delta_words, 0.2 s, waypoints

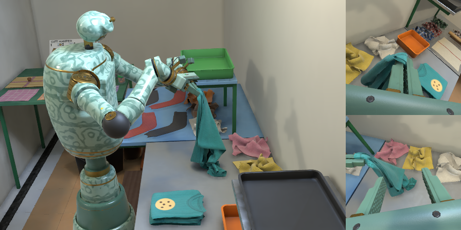R 48 570 1549, 65 62 43, 54 2 -84, 60. L 79 644 1719, 49 41 -77, -80 -15 -59, 3. Base. Camera 1027, -2 40 92, 100 5 0

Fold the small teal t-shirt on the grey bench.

R left 6 down 13 near 14 tipaway 2 ccw 9 tipright 3 L left 4 up 18 away 9 tipaway 7 cw 7 tipleft 1 open 3
